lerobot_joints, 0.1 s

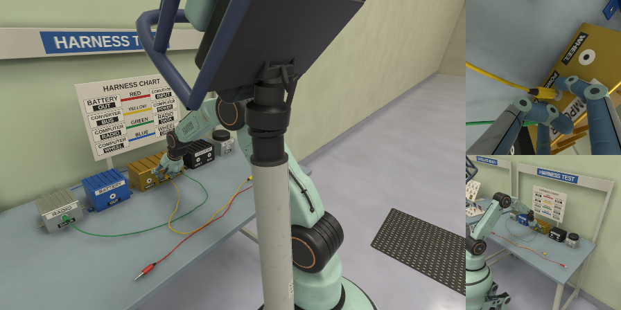R joints 0 26 91 2 24 -2, 631 5 47, 47 1 -88, 88 1 47, 38, tips 0 28 102, 23 13 147, -23 13 146. Torso joints 177. Base. Camera -201 460 638, 61 -64 -46, -71 -70 2
{"j1.pos": -0.1, "j2.pos": 25.7, "j3.pos": 91.3, "j4.pos": 1.6, "j5.pos": 23.8, "j6.pos": -2.1, "grip.pos": 27, "thumb_x.pos": 0.0, "thumb_y.pos": 28.2, "thumb_z.pos": 101.9, "index_x.pos": 22.8, "index_y.pos": 13.4, "index_z.pos": 146.5, "middle_x.pos": -23.5, "middle_y.pos": 13.5, "middle_z.pos": 146.3, "t1.pos": 177.2, "forward.pos": 0.0, "left.pos": 0.0, "turn_left.pos": 0.0}

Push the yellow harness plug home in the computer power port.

{"j1.pos": -0.4, "j2.pos": 23.7, "j3.pos": 95.0, "j4.pos": 0.1, "j5.pos": 22.5, "j6.pos": -0.2, "grip.pos": 27, "thumb_x.pos": 0.0, "thumb_y.pos": 28.0, "thumb_z.pos": 101.4, "index_x.pos": 22.6, "index_y.pos": 13.4, "index_z.pos": 146.6, "middle_x.pos": -23.3, "middle_y.pos": 13.5, "middle_z.pos": 146.3, "t1.pos": 177.2, "forward.pos": 0.2, "left.pos": 0.0, "turn_left.pos": 0.0}
